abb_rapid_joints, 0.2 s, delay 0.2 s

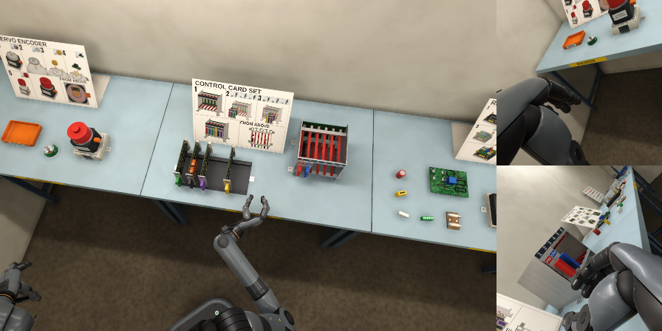R joints -23 26 3 122 117 84 -8, 400 -540 90, 73 -68 1, -68 -73 0, 29, tips 16 24 124, 26 69 125, 6 69 124, -15 70 121. L joints 30 76 -19 130 59 -81 52, 546 263 232, 0 0 -100, -100 0 0, 96, tips 17 13 122, 29 -106 123, 6 -107 125, -18 -107 121. Torso joints 676. Base. Camera 104 -305 1368, 32 -21 -93, -55 -83 0
T_ROB_R: MoveAbsJ [-22.6,25.8,3.0,121.5,116.6,84.4,-7.8], vmax, fine, tool0;
T_ROB_R: g_MoveTo 29.3;
T_ROB_R: Set_thumb [16.5,23.5,123.5];
T_ROB_R: Set_index [25.6,69.4,124.6];
T_ROB_R: Set_middle [5.6,69.2,124.4];
T_ROB_R: Set_ring [-14.6,69.9,121.0];
T_ROB_L: MoveAbsJ [29.6,76.3,-19.0,129.7,59.0,-81.0,52.3], vmax, fine, tool0;
T_ROB_L: g_MoveTo 96.0;
T_ROB_L: Set_thumb [16.9,12.6,122.0];
T_ROB_L: Set_index [29.1,-106.0,123.5];
T_ROB_L: Set_middle [5.6,-106.9,124.6];
T_ROB_L: Set_ring [-18.0,-107.0,121.0];
Set_torso [676.4];
Set_base [0.0,0.0,0.0];

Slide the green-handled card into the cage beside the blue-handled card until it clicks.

T_ROB_R: MoveAbsJ [-11.6,19.9,-8.1,116.8,108.2,92.2,-11.2], vmax, fine, tool0;
T_ROB_R: g_MoveTo 29.7;
T_ROB_R: Set_thumb [16.4,23.6,123.5];
T_ROB_R: Set_index [25.4,69.9,124.7];
T_ROB_R: Set_middle [5.6,69.3,124.4];
T_ROB_R: Set_ring [-14.5,69.9,121.0];
T_ROB_L: MoveAbsJ [29.6,76.3,-19.0,129.7,59.0,-80.9,52.3], vmax, fine, tool0;
